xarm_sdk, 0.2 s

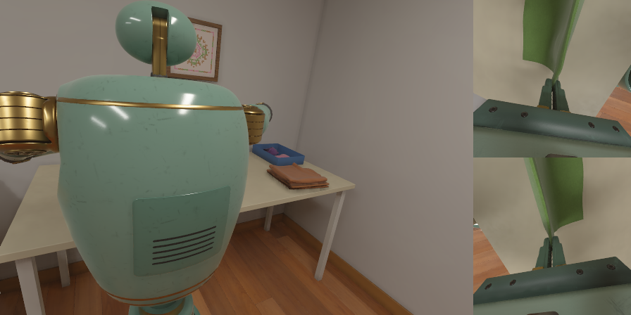R 468 -211 156, 30 0 -95, 95 0 30, 4. L 473 42 158, 31 0 -95, -95 1 -31, 4. Base. Camera -513 134 564, 80 -51 -31, -50 -86 11
right.set_servo_cartesian([468.0, -211.2, 155.9, 162.6, 0.0, 90.2])
right.set_gripper_position(33)
left.set_servo_cartesian([472.8, 42.3, 157.5, -161.8, 0.1, -90.5])
left.set_gripper_position(35)
base.move(0.0, 0.0, 0.0)

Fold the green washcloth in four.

right.set_servo_cartesian([468.1, -211.6, 156.1, 162.4, 0.1, 90.1])
right.set_gripper_position(0)
left.set_servo_cartesian([472.8, 42.4, 157.7, -161.6, 0.1, -90.4])
left.set_gripper_position(0)
base.move(-53.2, -0.1, 0.0)
